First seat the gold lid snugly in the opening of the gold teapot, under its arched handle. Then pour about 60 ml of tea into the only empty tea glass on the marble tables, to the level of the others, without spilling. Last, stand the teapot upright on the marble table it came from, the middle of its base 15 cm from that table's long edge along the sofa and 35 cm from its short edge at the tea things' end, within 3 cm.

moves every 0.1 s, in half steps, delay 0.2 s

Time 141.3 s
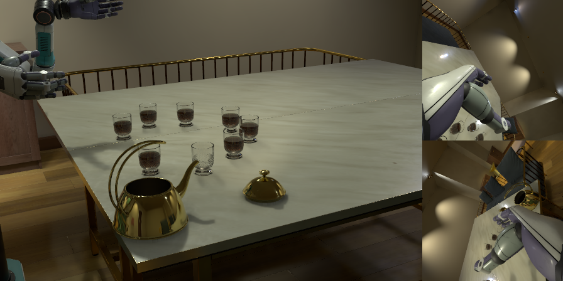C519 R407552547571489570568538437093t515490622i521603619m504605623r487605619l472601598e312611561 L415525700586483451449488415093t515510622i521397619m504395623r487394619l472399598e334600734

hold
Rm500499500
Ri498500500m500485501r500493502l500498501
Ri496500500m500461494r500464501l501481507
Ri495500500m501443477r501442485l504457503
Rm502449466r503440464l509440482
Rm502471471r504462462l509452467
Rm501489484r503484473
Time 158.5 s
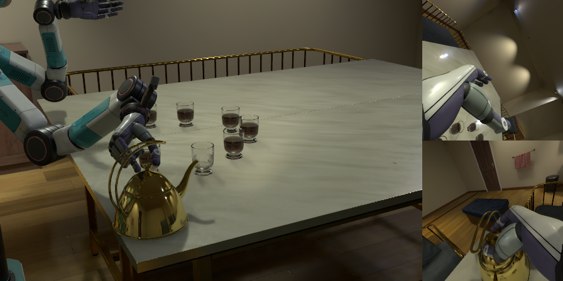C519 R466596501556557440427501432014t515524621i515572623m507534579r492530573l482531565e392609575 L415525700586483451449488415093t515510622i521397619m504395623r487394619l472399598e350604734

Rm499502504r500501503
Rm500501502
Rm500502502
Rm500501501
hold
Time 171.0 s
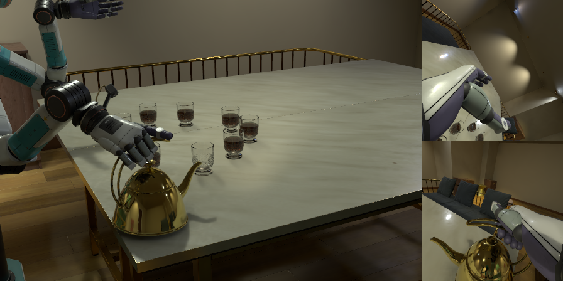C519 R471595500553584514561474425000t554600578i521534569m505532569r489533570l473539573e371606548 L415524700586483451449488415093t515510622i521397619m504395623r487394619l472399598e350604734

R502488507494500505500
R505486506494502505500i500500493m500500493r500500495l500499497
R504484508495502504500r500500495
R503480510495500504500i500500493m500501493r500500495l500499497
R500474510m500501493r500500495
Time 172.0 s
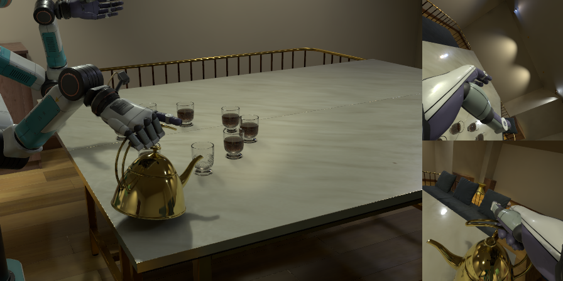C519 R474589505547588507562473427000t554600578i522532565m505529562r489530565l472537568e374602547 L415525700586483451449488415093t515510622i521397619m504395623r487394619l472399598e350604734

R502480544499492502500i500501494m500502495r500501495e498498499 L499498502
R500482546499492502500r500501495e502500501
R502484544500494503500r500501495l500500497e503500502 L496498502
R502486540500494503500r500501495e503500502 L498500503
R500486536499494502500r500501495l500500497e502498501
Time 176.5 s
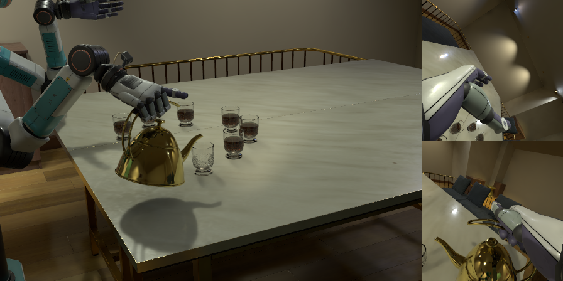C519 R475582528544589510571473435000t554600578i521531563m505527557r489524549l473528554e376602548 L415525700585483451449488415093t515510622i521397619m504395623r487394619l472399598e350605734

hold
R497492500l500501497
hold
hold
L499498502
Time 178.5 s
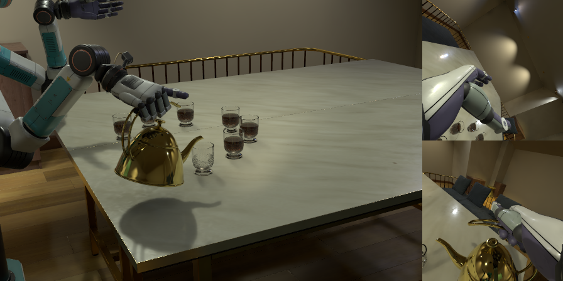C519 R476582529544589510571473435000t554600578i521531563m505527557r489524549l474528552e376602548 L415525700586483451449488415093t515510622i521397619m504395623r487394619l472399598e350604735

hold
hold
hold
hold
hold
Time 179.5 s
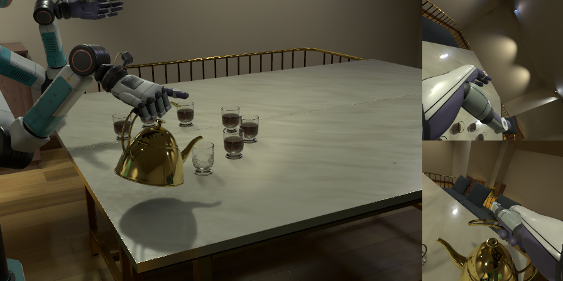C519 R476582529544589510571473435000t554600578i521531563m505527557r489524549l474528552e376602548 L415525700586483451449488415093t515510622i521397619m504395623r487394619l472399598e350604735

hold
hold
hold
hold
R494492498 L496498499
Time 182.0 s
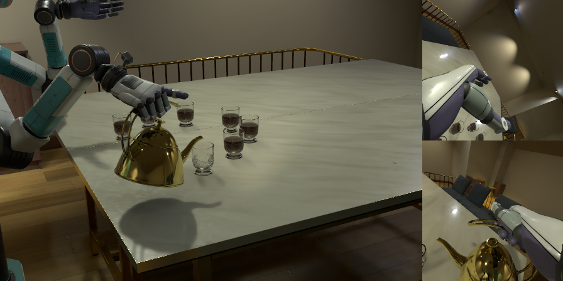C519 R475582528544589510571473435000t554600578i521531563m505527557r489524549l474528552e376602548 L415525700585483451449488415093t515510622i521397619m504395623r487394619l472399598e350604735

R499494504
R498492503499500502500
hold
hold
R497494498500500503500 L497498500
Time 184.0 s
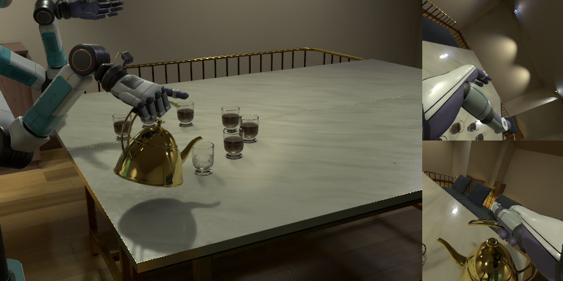C519 R476582528543590510572473435000t554600578i521531563m505527557r489524549l474528552e376601548 L415525700586483451449488415093t515510622i521397619m504395623r487394619l472399598e350604735

hold
R497494500 L499500502
L500500500
R496492499
L497498500
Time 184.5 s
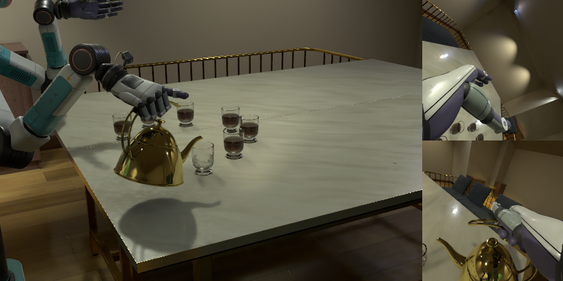C519 R476582529543590510572473436000t554600578i521531563m505527557r489524549l474528552e376601548 L415525700586483451449488415093t515510622i521397619m504395623r487394619l472399598e350604735

hold
hold
R498494503 L496498502
hold
hold
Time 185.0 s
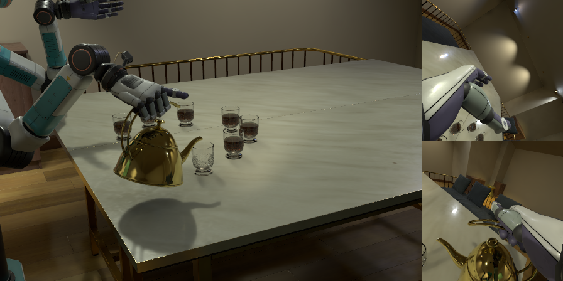C519 R475582528543590510571473435000t554600578i521531563m505527557r489524549l474528552e376601548 L415525700585483451449488415093t515510622i521397619m504395623r487394619l472399598e350604735

hold
hold
hold
hold
hold
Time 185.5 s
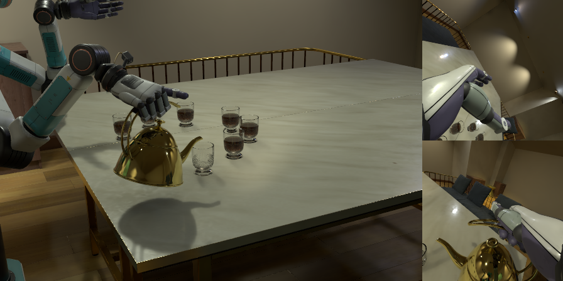C519 R476582529543590510571473435000t554600578i521531563m505527557r489524549l474528552e376601548 L415525700586483451449488415093t515510622i521397619m504395623r487394619l472399598e350604735

hold
R496494505499500502500
R496494509
R494494511498498503500
R496496515
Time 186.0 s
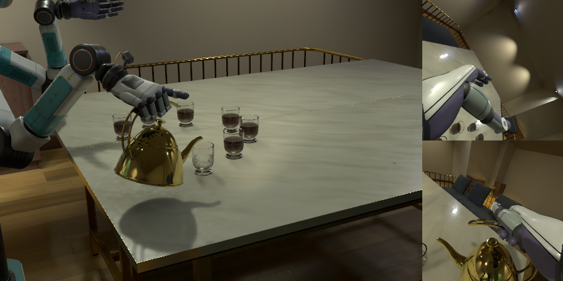C519 R476583529543590510571473436000t554600578i521531563m505527557r489524549l474528552e376602548 L415525700586483451449488415093t515510622i521397619m504395623r487394619l472399598e350604735

R498496519498498503500
R497496520496498505500
R495494519496498505500
R495496516496498505500
R495496516
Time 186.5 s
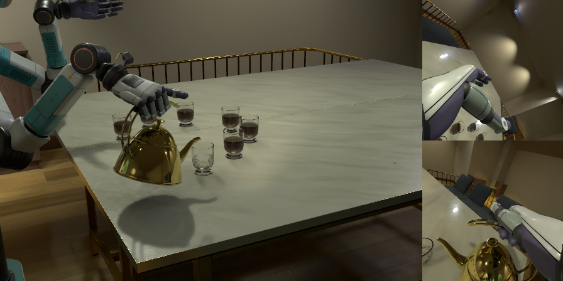C519 R475583533541591509573473437000t554600578i521531563m505527557r489524549l474528552e376602548 L415525700586483451449488415093t515510622i521397619m504395623r487394619l472399598e350604735

R493496515498498503500 L498498499
R493496512496498505500
R496496509
R497494508498500503500
hold
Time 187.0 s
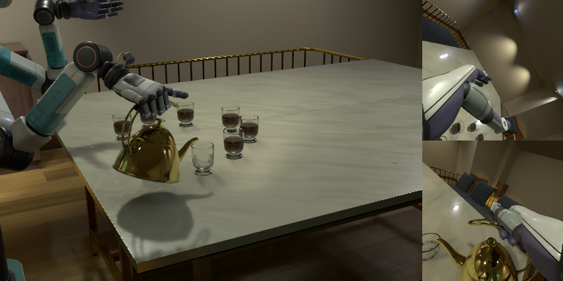C519 R474584537539592507575473439000t554600578i521531563m505527557r489524549l474528552e376602548 L415525700586483451449488415093t515510622i521397619m504395623r487394619l472399598e350604735

hold
R497494500
hold
hold
hold
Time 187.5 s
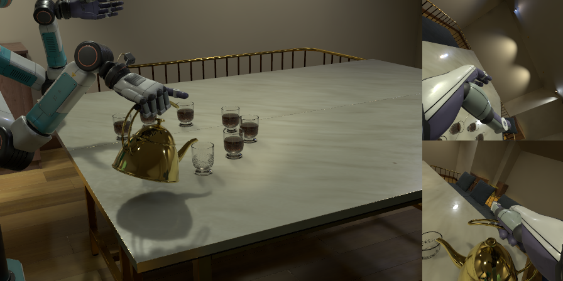C519 R474584538538592506575473440000t554600578i521531563m505527557r489524549l474528552e376602548 L415525700586483451449488415093t515510622i521397619m504395623r487394619l472399598e350604734

hold
R498492503
hold
hold
hold
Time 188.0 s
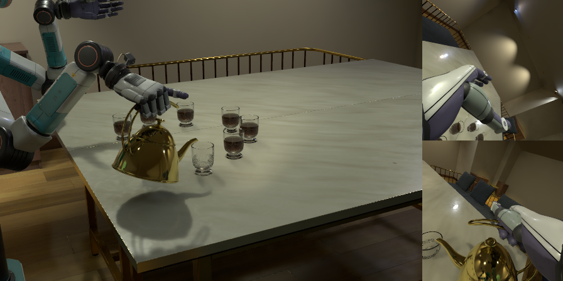C519 R474585538538592506575473440000t554600578i521531563m505527557r489524549l474528552e376602548 L415525700586483451449488415093t515510622i521397619m504395623r487394619l472399598e350604734

hold
hold
hold
hold
R497494500 L497500500
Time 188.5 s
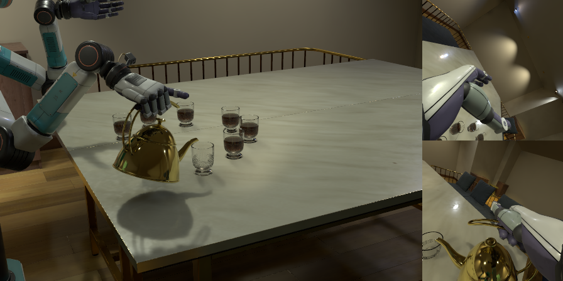C519 R474585539538592506575473440000t554600578i521531563m505527557r489524549l474528552e376602548 L415525700586483451449488415093t515510622i521397619m504395623r487394619l472399598e350604735

R497494498 L498500499
hold
hold
hold
hold
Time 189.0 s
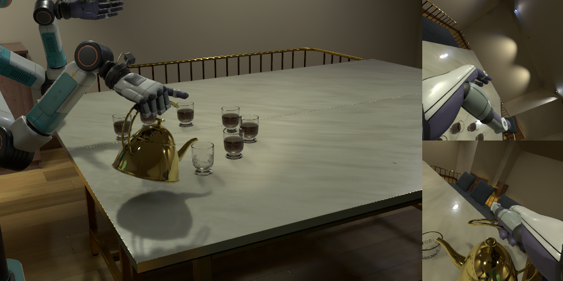C519 R474585538538592506575473439000t554600578i521531563m505527557r489524549l474528552e376602548 L415525700585483451449488415093t515510622i521397619m504395623r487394619l472399598e350604734

R498492503 L496498502
hold
hold
hold
hold
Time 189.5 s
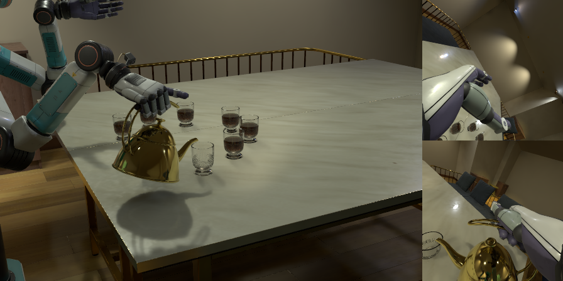C519 R474584539538592506575473440000t554600578i521531563m505527557r489524549l474528552e376602548 L415525700586483451449488415093t515510622i521397619m504395623r487394619l472399598e350604734

hold
hold
hold
hold
hold
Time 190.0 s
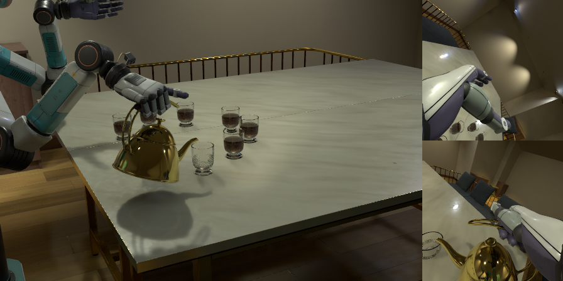C519 R474584539538592506575473440000t554600578i521531563m505527557r489524549l474528552e376602548 L415525700586483451449488415093t515510622i521397619m504395623r487394619l472399598e350604734

hold
R496492499
hold
hold
hold
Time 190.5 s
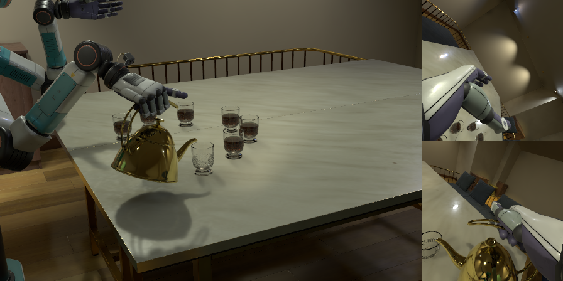C519 R474584538538592506575473439000t554600578i521531563m505527557r489524549l474528552e375602548 L415525699585483451449488415093t515510622i521397619m504395623r487394619l472399598e350604734

hold
hold
hold
hold
hold
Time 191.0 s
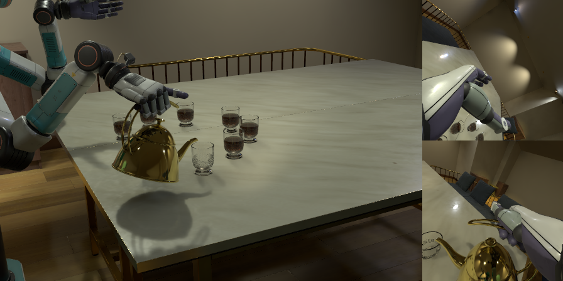C519 R474584538538592506575473440000t554600578i521531563m505527557r489524549l474528552e376602548 L415525700586483451449488415093t515510622i521397619m504395623r487394619l472399598e350604734

hold
hold
hold
hold
hold
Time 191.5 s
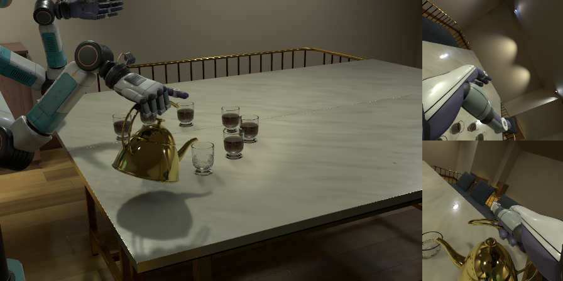C519 R474584538538592506575473440000t554600578i521531563m505527557r489524549l474528552e376602548 L415525700586483451449488415093t515510622i521397619m504395623r487394619l472399598e350604734

hold
hold
hold
hold
hold
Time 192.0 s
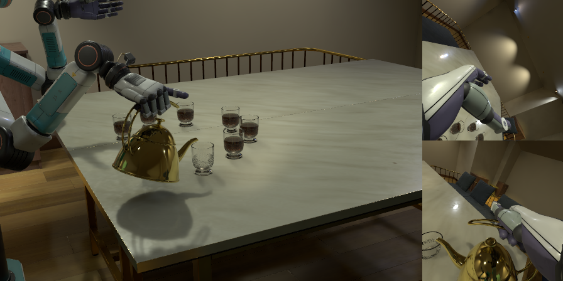C519 R474584538538592506575473440000t554600578i521531563m505527557r489524549l474528552e376602548 L415525700586483451449488415093t515510622i521397619m504395623r487394619l472399598e350604734

hold
hold
hold
hold
hold
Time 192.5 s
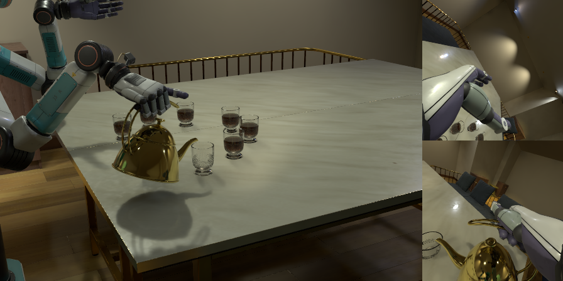C519 R474584538538592506575473440000t554600578i521531563m505527557r489524549l474528552e376602548 L415525700586483451449488415093t515510622i521397619m504395623r487394619l472399598e350604734

L497498500
R497494500
R497494500
L497498500
hold
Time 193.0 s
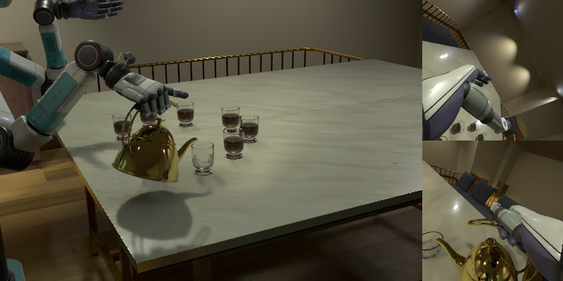C519 R474585539538592506575473440000t554600578i521531563m505527557r489524549l474528552e376602548 L415525700586483451449488415093t515510622i521397619m504395623r487394619l472399598e350604734

L497498500
hold
hold
L496498502
hold
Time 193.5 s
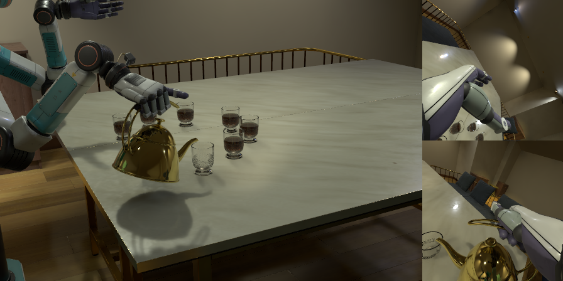C519 R474585539538592506575473439000t554600578i521531563m505527557r489524549l474528552e376602548 L415525700585483451449488415093t515510622i521397619m504395623r487394619l472399598e350604734

hold
hold
hold
hold
R499492502498498503500
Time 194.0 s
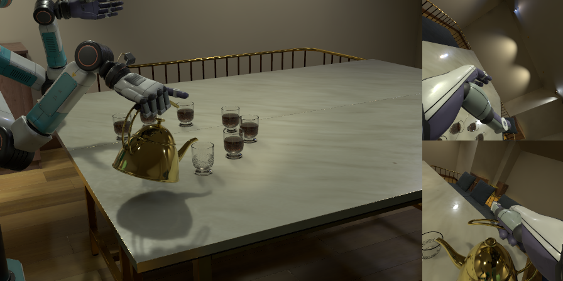C519 R474584539538592506575473440000t554600578i521531563m505527557r489524549l474528552e376602548 L415525700586483451449488415093t515510622i521397619m504395623r487394619l472399598e350604734

R500492503496498505500
R501490506495500506500
R501490506494500508500
R502488507492500507500
R503488510492500507500
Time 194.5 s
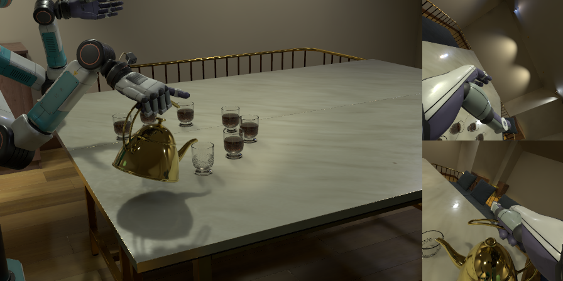C519 R475584539536593504576474441000t554600578i521531563m505527557r489524549l474528552e377601548 L415525700586483451449488415093t515510622i521397619m504395623r487394619l472399598e350604734

R501488508492500507500 L496498499
R502490507492500507500 L499500502
R504492508495500506500 L499500504
R502492507496500505500l499500497
hold
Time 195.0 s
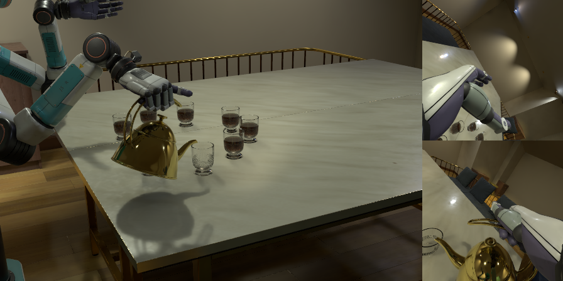C519 R475583541531595497577473442000t554600578i521531562m505527557r489524549l474528552e378597546 L415525700586483451449488415093t515510622i521397619m504395623r487394619l472399598e350604734

R497492500
hold
R496492499
hold
hold
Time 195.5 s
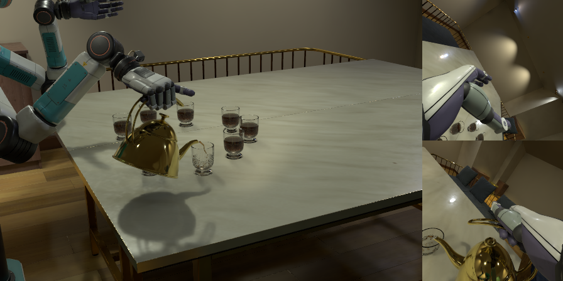C519 R476583541530595496578474443000t554600578i521531562m505527557r489524549l473527552e379596546 L415525700586483451449488415093t515510622i521397619m504395623r487394619l472399598e350604734

R497492500499500504500
R498490503496500505500
hold
R498490503498500503500
R499492502
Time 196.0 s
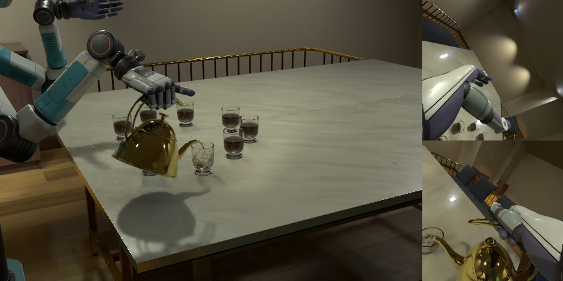C519 R476583541528596495578474443000t554600578i521531562m505527557r489524549l473527552e380595546 L415525700586483451449488415093t515510622i521397619m504395623r487394619l472399598e350604734

hold
hold
Rl500501497
hold
hold
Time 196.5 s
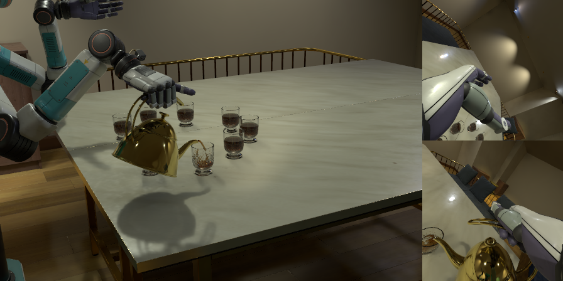C519 R476583542528596495578474443000t554600578i521531562m505527557r489524549l473527552e380595546 L415525700586483451449488415093t515510622i521397619m504395623r487394619l472399598e350604734

R497492500498500503500
R499492502
hold
hold
hold
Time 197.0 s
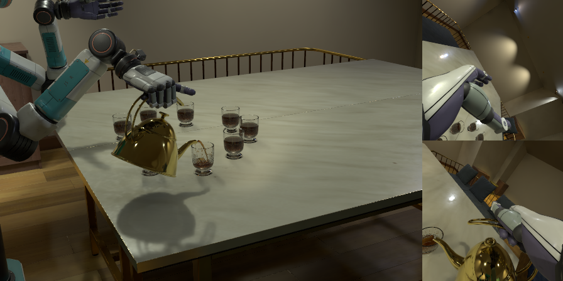C519 R476582542527596494578474443000t554600578i521531562m505527557r489524549l474527552e380594546 L415525700586483451449488415093t515510622i521397619m504395623r487394619l472399598e350604734

R496492502
hold
R497492500
R497492500498500503500
hold
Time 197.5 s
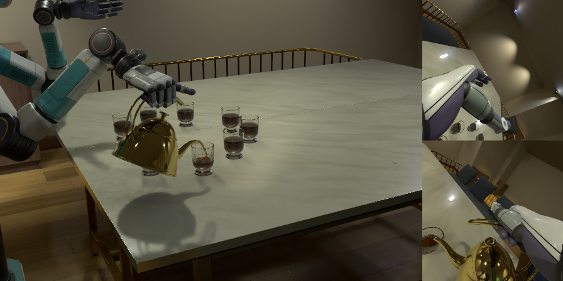C519 R476582542527596494578474443000t554600578i521531562m505527557r489524549l474527552e380594546 L415525700586483451449488415093t515510622i521397619m504395623r487394619l472399598e350604734

R496490502 L497498500
R499492502
R498494499
hold
hold
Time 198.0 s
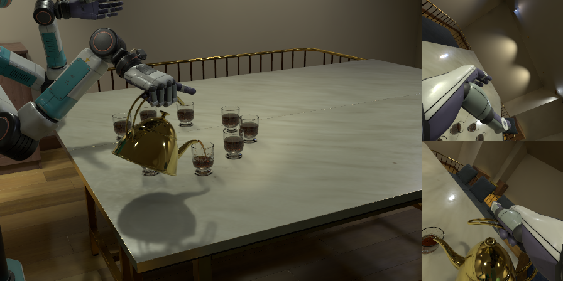C519 R477582542527596493578474443000t554600578i521531562m505527557r489524549l474527552e381594546 L415525700586483451449488415093t515510622i521397619m504395623r487394619l472399598e350604734

L497498500
hold
R498492503 L496498502
hold
R497492500
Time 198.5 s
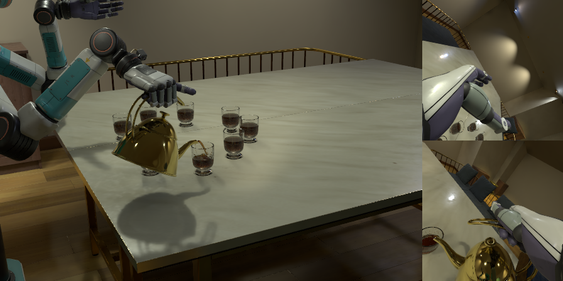C519 R477582542527596493578474443000t554600578i521531562m505527557r489524549l474527552e380594546 L415525700586483451449488415093t515510622i521397619m504395623r487394619l472399598e350604734

L497498500
hold
hold
hold
hold
